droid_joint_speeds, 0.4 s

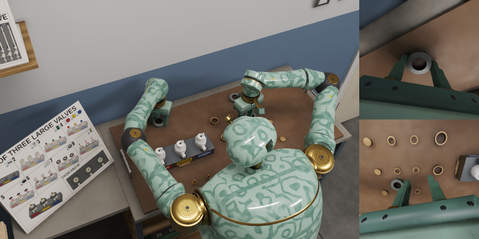R joints 126 45 -89 120 -110 117 27, 445 -168 144, 0 0 -100, -18 98 0, 39. L joints 114 16 -104 61 133 -100 35, 656 126 29, 0 -1 -100, -63 -78 1, 52. Torso joints 177. Base. Camera -351 480 1348, 58 -26 -78, -40 -91 1

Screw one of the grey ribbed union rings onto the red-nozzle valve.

[0.00, 0.00, 0.00, 0.00, 0.00, 0.00, 0.00, 0.65, 0.05, 0.04, 0.00, 0.07, 0.04, -0.04, 0.05, 0.62, 0.000, 0.000, 0.000, 0.000]
